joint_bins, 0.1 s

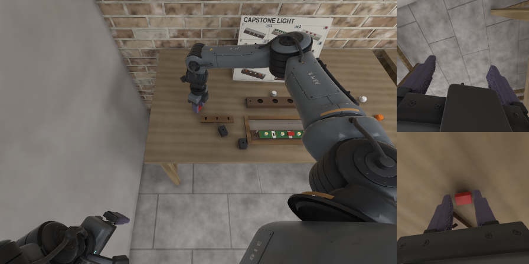R joints 79 56 -99 77 -71 -2 -75, 506 -439 868, -1 0 -100, 11 -99 0, 38. L joints 140 21 -132 134 -45 21 -155, 340 121 1077, 0 0 -100, 20 -98 0, 94. Torso joints 455. Base. Head -52 63. Camera 199 -49 1568, 28 -36 -89, -79 -62 0

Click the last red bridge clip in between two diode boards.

128 128 128 128 128 128 128 102 128 128 128 128 128 128 128 255 128 128 128 128 128 128
